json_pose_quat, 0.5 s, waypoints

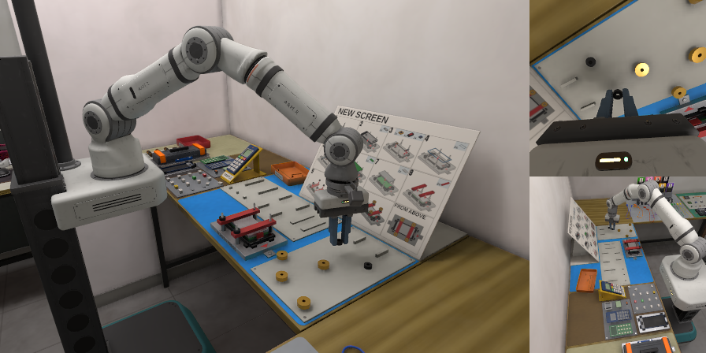R 419 -574 873, 1 0 -100, -93 37 -1, 17. Base. Camera -90 -1068 1305, 49 79 -37, 84 -54 -3
{"arm": {"position": [0.419, -0.574, 0.873], "rotation": [0.002, -0.563, 0.826, -0.002], "gripper": 0.017}, "base": [0.000, 0.000, 0.000]}

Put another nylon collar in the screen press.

{"arm": {"position": [0.365, -0.396, 0.915], "rotation": [0.002, -0.668, 0.745, -0.002], "gripper": 0.013}}
